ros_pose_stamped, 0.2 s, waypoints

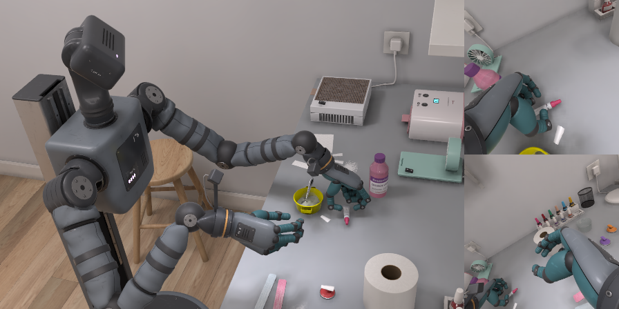R 520 -68 197, 50 77 -41, 84 -54 0, 23, tips 15 28 125, 24 65 125, 6 66 125, -10 40 66, -22 40 59. L 602 175 21, 5 -20 -98, -97 -25 0, 15, tips 17 -26 106, 17 -68 108, 6 -44 74, -10 -40 66, -21 -39 59. Camera 768 -909 1041, -32 74 -60, 94 32 -11
right_pose: {position: {x: 0.5198, y: -0.0678, z: 0.1967}, orientation: {x: -0.737, y: -0.401, z: -0.478, w: 0.260}}
right_gripper: {position: 0.0228}
right_thumb: {thumb_x: 0.0150, thumb_y: 0.0277, thumb_z: 0.1246}
right_index: {index_x: 0.0241, index_y: 0.0650, index_z: 0.1254}
right_middle: {middle_x: 0.0061, middle_y: 0.0660, middle_z: 0.1252}
right_ring: {ring_x: -0.0100, ring_y: 0.0400, ring_z: 0.0657}
right_little: {little_x: -0.0216, little_y: 0.0396, little_z: 0.0592}
left_pose: {position: {x: 0.6024, y: 0.1753, z: 0.0214}, orientation: {x: 0.786, y: -0.609, z: 0.083, w: 0.063}}
left_gripper: {position: 0.0151}
left_thumb: {thumb_x: 0.0172, thumb_y: -0.0258, thumb_z: 0.1064}
left_index: {index_x: 0.0171, index_y: -0.0681, index_z: 0.1081}
left_middle: {middle_x: 0.0064, middle_y: -0.0438, middle_z: 0.0744}
left_ring: {ring_x: -0.0097, ring_y: -0.0399, ring_z: 0.0659}
left_little: {little_x: -0.0211, little_y: -0.0394, little_z: 0.0593}

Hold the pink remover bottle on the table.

right_pose: {position: {x: 0.5198, y: -0.0679, z: 0.1967}, orientation: {x: -0.739, y: -0.398, z: -0.479, w: 0.258}}
right_gripper: {position: 0.0237}
right_thumb: {thumb_x: 0.0152, thumb_y: 0.0280, thumb_z: 0.1248}
right_index: {index_x: 0.0241, index_y: 0.0657, index_z: 0.1255}
right_middle: {middle_x: 0.0061, middle_y: 0.0656, middle_z: 0.1253}
right_ring: {ring_x: -0.0103, ring_y: 0.0402, ring_z: 0.0654}
right_little: {little_x: -0.0212, little_y: 0.0396, little_z: 0.0587}
left_pose: {position: {x: 0.6039, y: 0.1846, z: 0.0542}, orientation: {x: 0.787, y: -0.600, z: 0.119, w: 0.078}}
left_gripper: {position: 0.0165}
left_thumb: {thumb_x: 0.0167, thumb_y: -0.0247, thumb_z: 0.1064}
left_index: {index_x: 0.0166, index_y: -0.0691, index_z: 0.1080}
left_middle: {middle_x: 0.0064, middle_y: -0.0439, middle_z: 0.0741}
left_ring: {ring_x: -0.0098, ring_y: -0.0398, ring_z: 0.0658}
left_little: {little_x: -0.0208, little_y: -0.0394, little_z: 0.0594}
